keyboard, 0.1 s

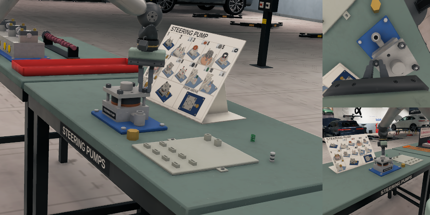R -24 356 1594, 0 100 0, -100 0 5, 16. Base. Camera 460, 2 25 97, 100 -7 0

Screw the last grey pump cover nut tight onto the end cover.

> q4 x16
